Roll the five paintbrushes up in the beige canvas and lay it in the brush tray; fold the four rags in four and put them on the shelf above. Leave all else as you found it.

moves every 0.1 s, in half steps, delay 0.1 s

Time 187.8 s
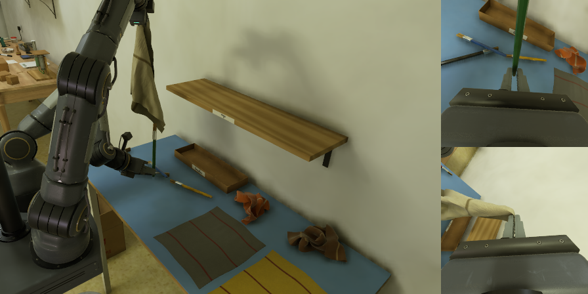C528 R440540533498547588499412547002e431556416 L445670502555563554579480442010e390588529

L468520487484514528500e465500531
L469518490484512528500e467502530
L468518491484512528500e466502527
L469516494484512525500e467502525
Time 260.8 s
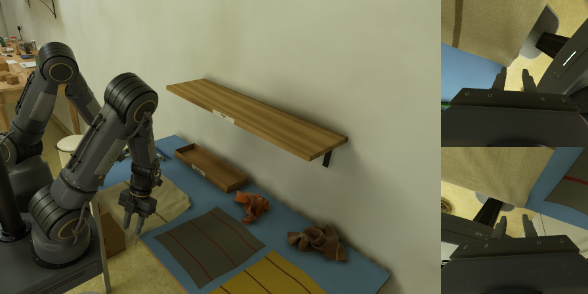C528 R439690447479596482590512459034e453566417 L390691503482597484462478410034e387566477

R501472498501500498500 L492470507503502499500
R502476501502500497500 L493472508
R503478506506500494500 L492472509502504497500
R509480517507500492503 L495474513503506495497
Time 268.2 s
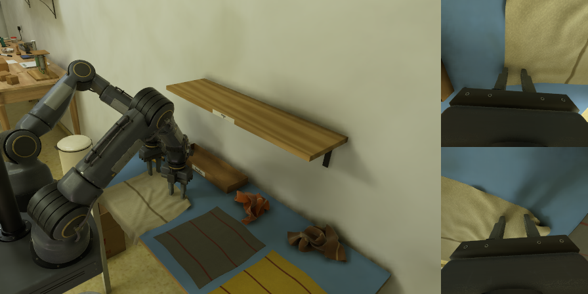C528 R469697504500600500592500460040e459585448 L439697541500600500425500434028e374596547

R512502507 L509504509
R516502512 L513504514
R520502513 L516504516
R522502514 L519504520
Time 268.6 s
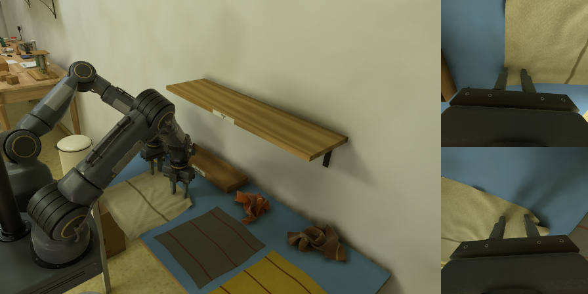C528 R471697505500600500592500460040e460586448 L441697543500600500425500434028e375597547

R525502516 L520504521
R525502516 L520504522
R525502516 L520504522
R523502515 L519504520
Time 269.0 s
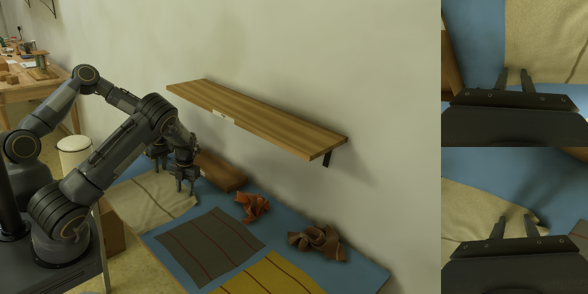C528 R476697509500600500592500460040e462589450 L446697548500600500425500434028e377600547

R520502513 L515504518
R516502512 L512504516
R512502507 L508504511
R507502504 L505504507
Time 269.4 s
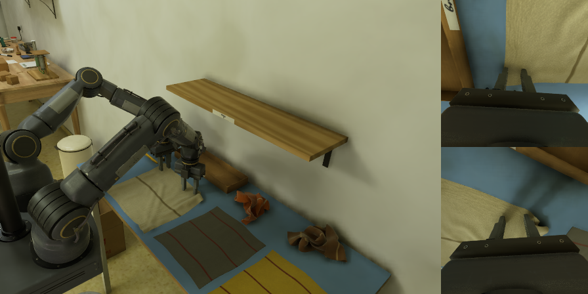C528 R480697512500600500592500460040e463592451 L449697551500600500425500434028e380603548

R504502500
hold
R501496494 L496498503
R501488489 L494490503
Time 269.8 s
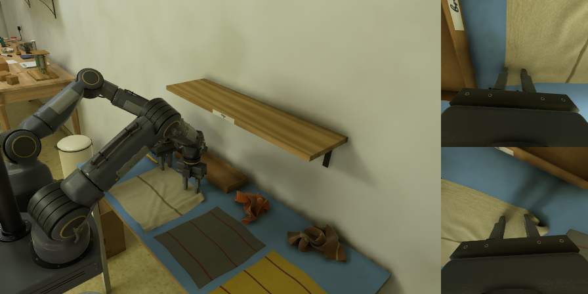C528 R481697513500600500592500460040e463593452 L450697552500600500425500434028e380603548

R503474483 L490476506
R502462476 L485460506
R505450471 L481450510
R505450471 L482450511
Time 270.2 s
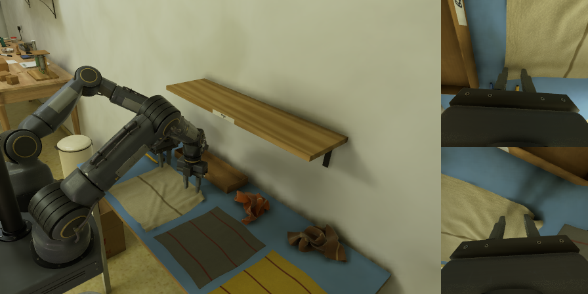C528 R482693510500600500592500460040e463589448 L449693554500600500425500434028e378600547

R504468481 L489468508
R500490491
hold
hold
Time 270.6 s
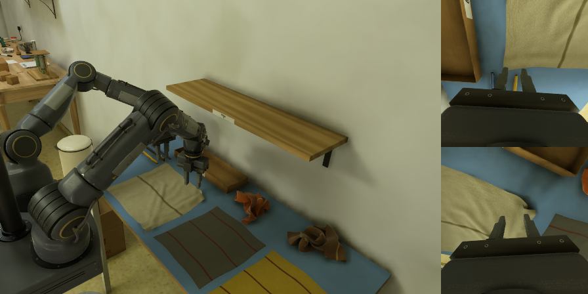C528 R483686506500600500592500460040e462585443 L446686555500600500425500434028e374597547

hold
hold
L499498497
hold
L497498496
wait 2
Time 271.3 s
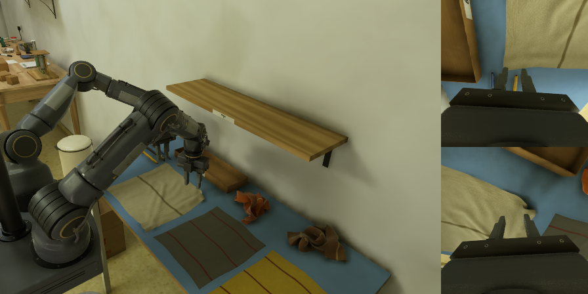C528 R483686506500600500592500460040e462585443 L446686555500600500425500434028e375597547

R499498497500496500500 L496496503
R507496488500484500500 L477490521e478502511
R513496477500472500500 L456482542
R514494471500464500500 L445484554
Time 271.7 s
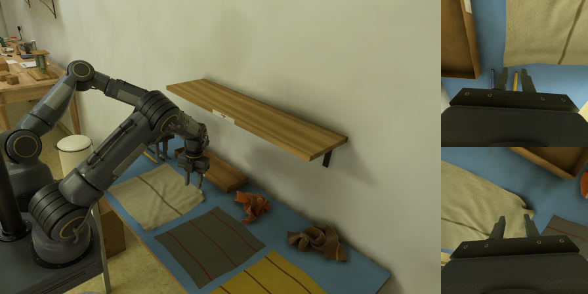C528 R484686505500600500594500467040e463585443 L443685558500600500425500434028e373596548

R513494473501464498500 L445492554
R517496470501462498500 L437508559
R515496474500462500503 L435518562
R513496473500464500500 L444528556
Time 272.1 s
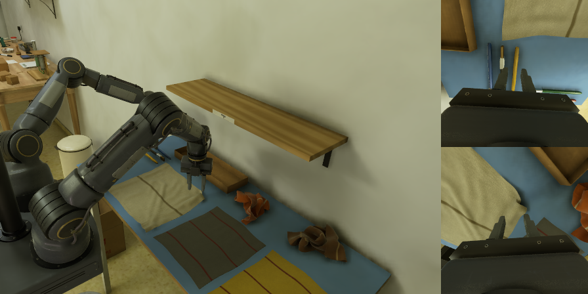C528 R488685499500600500600500494040e466584437 L431685571500600500425500434028e362595551

R514496471500464500500 L455534544
R516496472500464500500 L474532522
R516496472500464500500 L490526506
R514496471500464500500 L499524497
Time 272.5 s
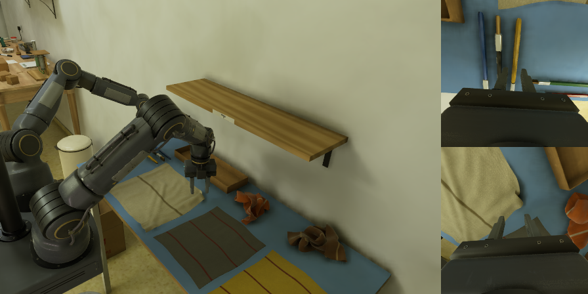C528 R491685494500600500598500521043e468584432 L423692579500600500425500434028e357598553

R514494471500464500500 L501522498
R514494471500464500500 L499520497
R515496474500466500500 L499518497e501516507
R509498484500478500500
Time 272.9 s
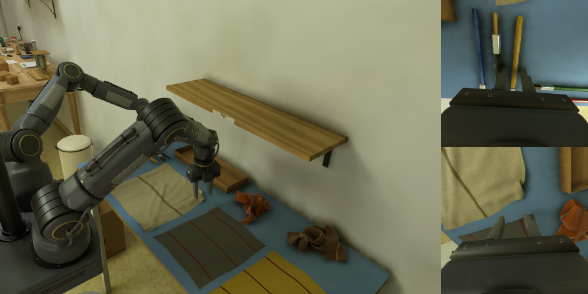C528 R494684488500600500589500546043e470583426 L423697578500600500425500434028e358600555

hold
R499498497 L498500499
hold
hold
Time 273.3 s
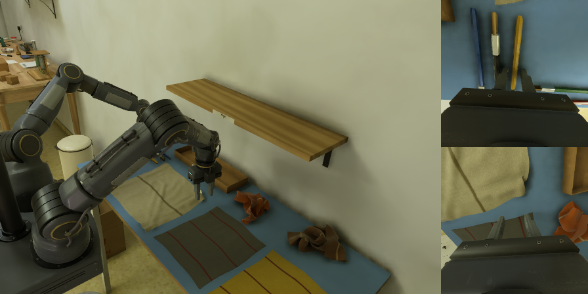C528 R495684487500600500585500552043e471583424 L423698578500600500425500434028e358602555

hold
L498500499500500500472
hold
hold
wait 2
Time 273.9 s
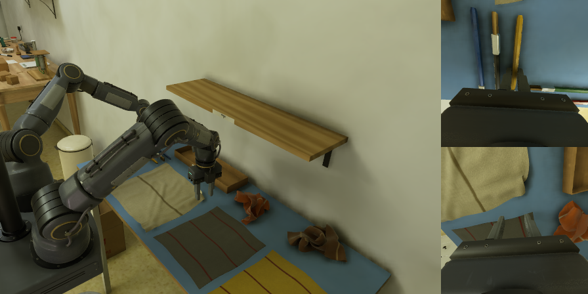C528 R495684486500600500585500552043e471583424 L423698578500600500425500434011e358602555

hold
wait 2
L497480496
L496460495
L497454496
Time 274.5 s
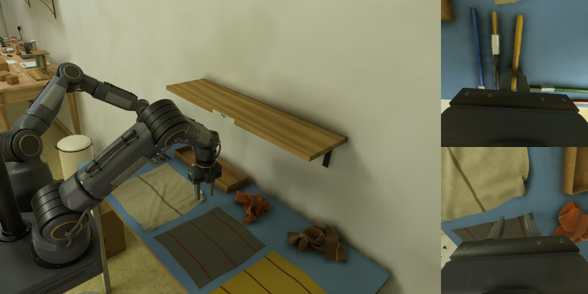C528 R495684487500600500585500552043e471583424 L423697578500600500425500434011e358601555

L498462492
L505472482
L516480468
L532484451
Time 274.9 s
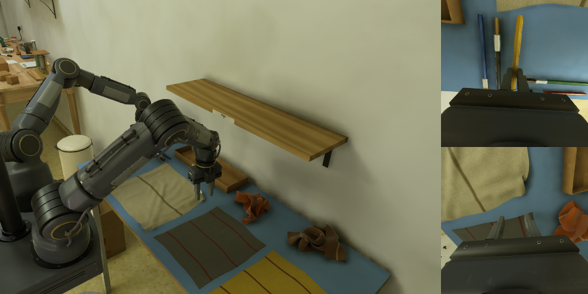C528 R495684486500600500585500552043e471583424 L423689577500600500425500434011e356596553

L547486432
L557488419
L561490412e548498484
L560494414e550502484
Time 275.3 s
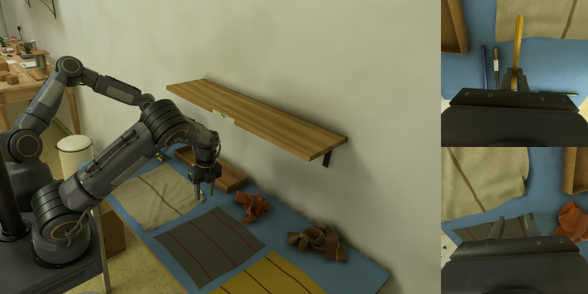C528 R495684486500600500585500552043e471583424 L432686564500600500425500434011e363593549

L560496414e554504482
L556498417e556506478
L557502415e557508477
L559506411e563512473
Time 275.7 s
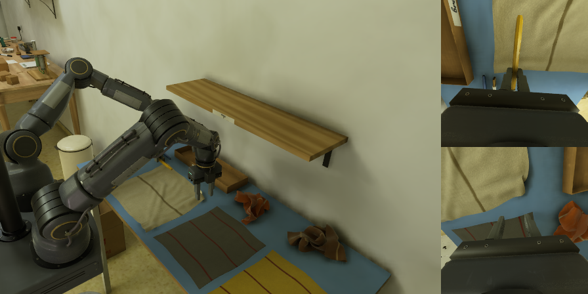C528 R495684486500600500585500552043e471583424 L445685546500600500425500434011e374594545

L557508411e563514469
L552510415e562516468
L549512422
L537514443
